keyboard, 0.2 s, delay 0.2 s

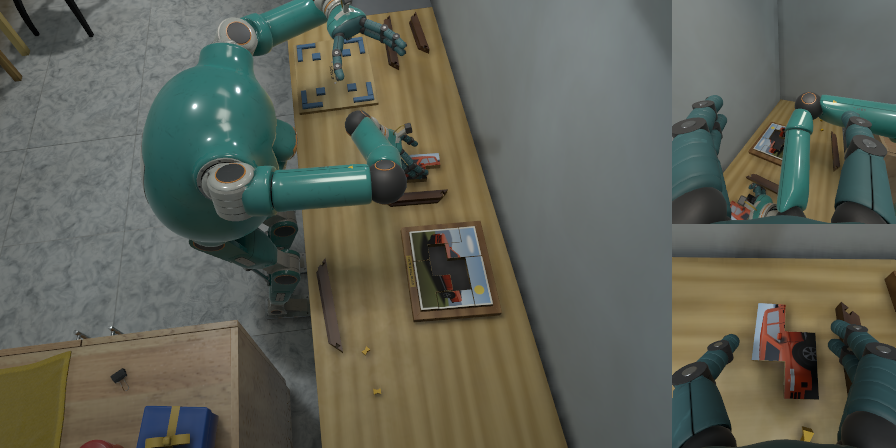R 156 1171 853, 71 70 1, 10 -8 -99, 101, tips 0 -60 146, 12 59 147, -12 59 147. L 21 757 814, 44 15 -89, -90 6 -43, 126, tips 0 75 145, 12 -74 147, -12 -74 147. Base. Camera 1228, -6 87 48, 100 7 0

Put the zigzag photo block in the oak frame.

R> a1 w1
